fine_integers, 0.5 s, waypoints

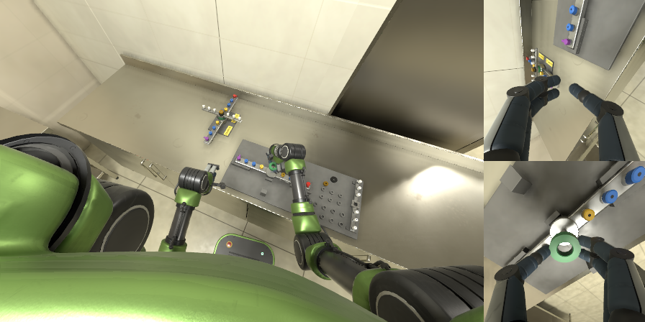R 537 -41 123, -2 -1 -100, -71 -71 2, 39, tips 0 -28 145, 12 28 147, -12 28 147. L 394 220 212, 77 0 -64, -64 0 -77, 13, tips 0 16 145, 12 -14 146, -12 -14 146. Base. Camera 95 16 941, 46 12 -88, 24 -97 0
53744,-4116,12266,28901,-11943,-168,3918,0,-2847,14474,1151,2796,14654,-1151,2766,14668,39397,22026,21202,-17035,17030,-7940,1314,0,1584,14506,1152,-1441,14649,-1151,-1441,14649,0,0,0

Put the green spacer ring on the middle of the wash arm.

53867,-4204,9583,28764,-11889,-17,2460,0,-1611,14152,1152,1726,14430,-1152,1700,14443,39421,22029,21194,-17030,17029,-7938,1340,0,1611,14514,1152,-1476,14661,-1152,-1476,14661,-3,-3,-6
